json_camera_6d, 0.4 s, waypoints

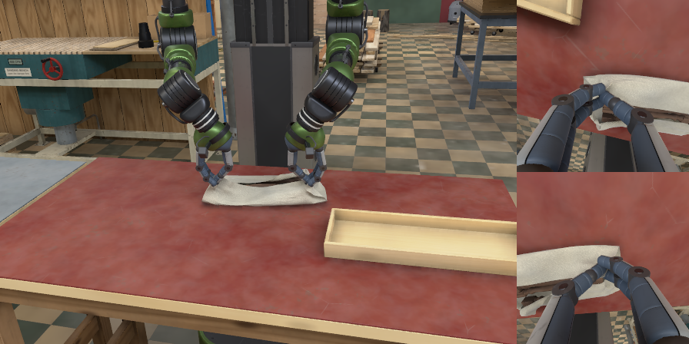R -107 15 1168, -1 84 54, -99 -8 10, 0, tips 0 -4 146, 12 1 147, -12 5 147. L 121 15 1145, 12 83 54, -99 8 10, 0, tips 0 3 146, 12 -5 147, -12 -4 147. Base. Camera 559, -5 -91 -41
{"right": {"position": [-0.107, 0.015, 1.168], "rotation": [-0.127, 0.533, -0.836, -0.992, -0.076, 0.101], "gripper": 0.000, "thumb": [0.000, -0.004, 0.146], "index": [0.012, 0.001, 0.147], "middle": [-0.012, 0.005, 0.147]}, "left": {"position": [0.121, 0.015, 1.145], "rotation": [-0.038, 0.548, -0.836, -0.992, 0.083, 0.100], "gripper": 0.000, "thumb": [0.000, 0.003, 0.146], "index": [0.012, -0.005, 0.147], "middle": [-0.012, -0.004, 0.147]}, "base": [0.000, 0.000, 0.000]}

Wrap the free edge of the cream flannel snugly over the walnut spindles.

{"right": {"position": [-0.111, 0.074, 1.132], "rotation": [-0.185, 0.739, -0.647, -0.982, -0.117, 0.148], "gripper": 0.000, "thumb": [0.000, 0.013, 0.137], "index": [0.012, -0.011, 0.140], "middle": [-0.012, -0.009, 0.141]}, "left": {"position": [0.117, 0.074, 1.110], "rotation": [0.060, 0.752, -0.657, -0.991, 0.125, 0.053], "gripper": 0.000, "thumb": [0.000, -0.014, 0.137], "index": [0.012, 0.008, 0.141], "middle": [-0.012, 0.010, 0.140]}, "base": [0.000, 0.000, 0.000]}
